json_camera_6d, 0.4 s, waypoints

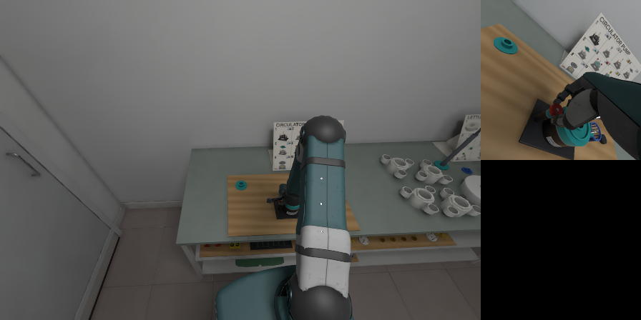R 204 199 1007, 0 68 73, 15 -72 68, 9, tips 10 29 125, 22 61 126, 6 45 76. Camera 1739, 0 -68 -73
{"arm": {"position": [0.204, 0.199, 1.007], "rotation": [-0.989, -0.106, 0.101, 0.146, -0.721, 0.677], "gripper": 0.009, "thumb": [0.010, 0.029, 0.125], "index": [0.022, 0.061, 0.126], "middle": [0.006, 0.045, 0.076]}}

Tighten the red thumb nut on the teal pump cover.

{"arm": {"position": [0.204, 0.199, 1.006], "rotation": [-0.989, -0.106, 0.105, 0.149, -0.720, 0.678], "gripper": 0.000, "thumb": [0.017, 0.028, 0.125], "index": [0.015, 0.065, 0.126], "middle": [0.006, 0.045, 0.075]}}
